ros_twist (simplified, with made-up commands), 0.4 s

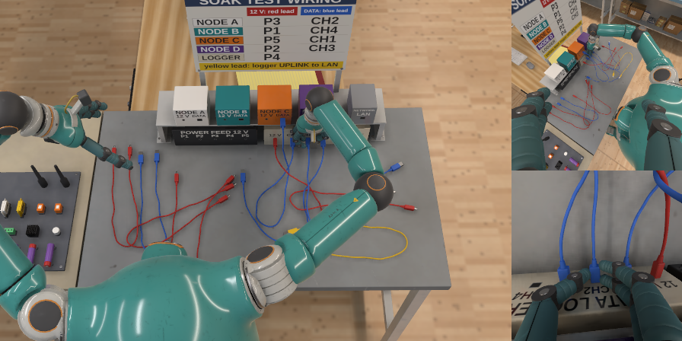R 515 -454 907, 11 5 -99, 16 98 7, 10, tips 0 -16 145, 12 11 147, -12 11 147. L 294 29 1414, 19 -60 -78, -95 -30 0, 126, tips 0 75 145, 12 -74 147, -12 -74 147. Base. Camera -428 -143 2433, 50 -8 -86, -19 -98 -2

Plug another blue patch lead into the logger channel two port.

right_twist: {linear: {x: -0.026, y: 0.007, z: 0.052}, angular: {x: 0.00, y: 0.00, z: 0.00}}
right_gripper: {position: 0.024}
right_thumb: {thumb_x: 0.000, thumb_y: -0.022, thumb_z: 0.002}
right_index: {index_x: 0.000, index_y: 0.028, index_z: 0.001}
right_middle: {middle_x: 0.000, middle_y: 0.029, middle_z: 0.001}
left_twist: {linear: {x: 0.000, y: 0.000, z: 0.000}, angular: {x: 0.00, y: 0.00, z: 0.00}}
left_gripper: {position: 0.126}
left_thumb: {thumb_x: 0.000, thumb_y: 0.000, thumb_z: 0.000}
left_index: {index_x: 0.000, index_y: 0.000, index_z: 0.000}
left_middle: {middle_x: 0.000, middle_y: 0.000, middle_z: 0.000}
cmd_vel: {linear: {x: 0.001, y: 0.000}, angular: {z: 0.002}}
